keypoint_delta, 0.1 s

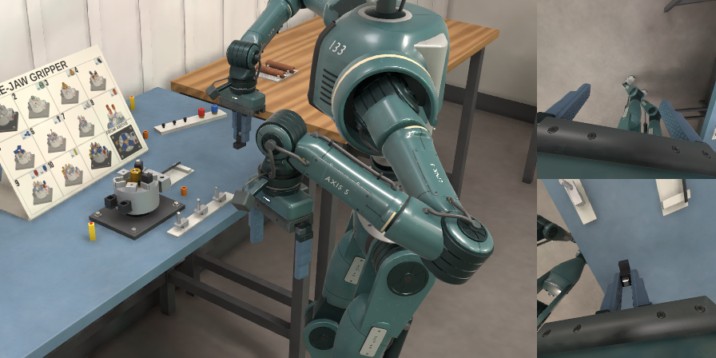R -44 837 1730, -1 100 0, -75 0 66, 15. L 35 706 1037, 1 100 0, -58 0 81, 110. Base. Camera 945, 1 48 88, 100 -3 0

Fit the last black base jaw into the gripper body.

R468456473501500511500500487 L500500500 B500500500
